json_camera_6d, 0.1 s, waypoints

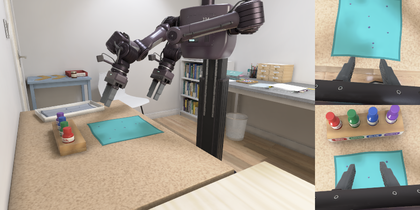R -205 -13 840, -41 91 1, -49 -23 84, 51. L -20 -40 940, -41 91 1, -49 -23 84, 50. Base. Camera 335, 0 -96 -27
{"right": {"position": [-0.205, -0.013, 0.840], "rotation": [-0.768, -0.340, -0.543, -0.492, -0.229, 0.840], "gripper": 0.051}, "left": {"position": [-0.020, -0.040, 0.940], "rotation": [-0.768, -0.345, -0.539, -0.488, -0.230, 0.842], "gripper": 0.050}, "base": [0.000, 0.000, 0.000]}

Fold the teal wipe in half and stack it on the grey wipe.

{"right": {"position": [-0.223, 0.058, 0.841], "rotation": [-0.771, -0.338, -0.540, -0.494, -0.218, 0.842], "gripper": 0.051}, "left": {"position": [-0.038, 0.031, 0.941], "rotation": [-0.770, -0.340, -0.540, -0.490, -0.226, 0.842], "gripper": 0.050}, "base": [0.000, 0.001, 0.000]}
